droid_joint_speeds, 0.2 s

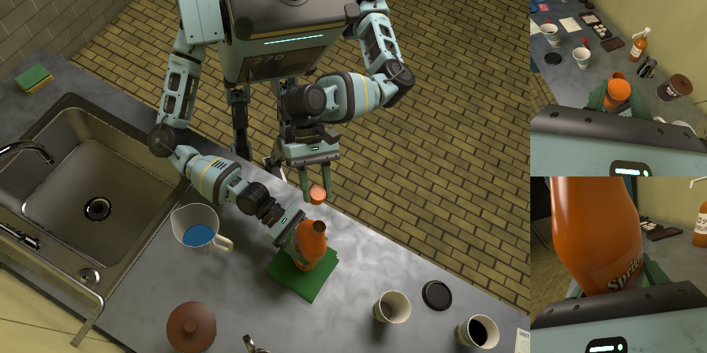R joints 70 29 -52 87 -147 17 20, 697 -85 116, 80 59 -10, 59 -81 0, 73. L joints 116 -6 -69 73 -145 93 67, 623 -93 319, 83 -2 -56, -1 -100 1, 38. Torso joints 457. Camera 913 -360 1138, -40 18 -90, 26 96 8

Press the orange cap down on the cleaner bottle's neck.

[0.00, 0.00, 0.00, 0.01, 0.00, 0.01, 0.00, 0.43, 0.12, -0.09, -0.13, -0.26, 0.06, -0.05, 0.10, 1.00, -0.002]
